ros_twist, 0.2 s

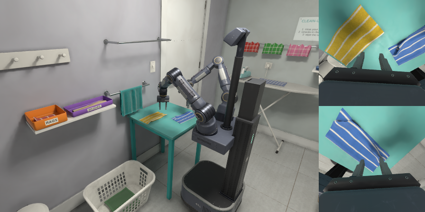R 420 -125 101, 0 0 -100, 67 -74 0, 44. L 546 94 106, -1 0 -100, -74 -67 1, 44. Base. Camera -467 1231 796, 62 -67 -40, -73 -68 1

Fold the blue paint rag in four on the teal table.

right_twist: {linear: {x: -0.013, y: 0.076, z: -0.013}, angular: {x: 0.00, y: 0.00, z: -0.69}}
right_gripper: {position: 0.044}
left_twist: {linear: {x: 0.087, y: 0.071, z: -0.008}, angular: {x: -0.02, y: -0.03, z: 0.68}}
left_gripper: {position: 0.044}
cmd_vel: {linear: {x: 0.000, y: 0.000}, angular: {z: 0.00}}
